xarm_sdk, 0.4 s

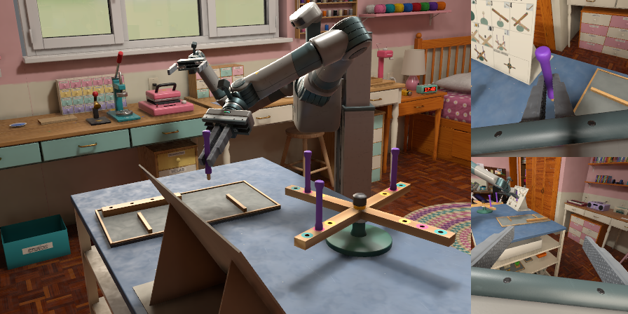R 617 -166 292, 13 99 -10, 99 -13 -5, 128. L 419 888 194, 36 79 -50, 91 -41 0, 12. Base. Camera 292 2028 548, 5 -95 -29, -100 -4 -4
right.set_servo_cartesian([617.2, -166.1, 292.0, -151.4, -83.5, 53.9])
right.set_gripper_position(850)
left.set_servo_cartesian([419.4, 888.3, 193.8, 179.5, -60.2, 66.0])
left.set_gripper_position(83)
base.move(0.0, 0.0, 0.0)

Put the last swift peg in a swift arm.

right.set_servo_cartesian([617.0, -165.7, 292.2, -152.2, -83.4, 54.6])
left.set_servo_cartesian([301.5, 926.7, 202.6, 179.7, -60.0, 81.8])
left.set_gripper_position(0)
base.move(0.1, 0.1, 0.0)
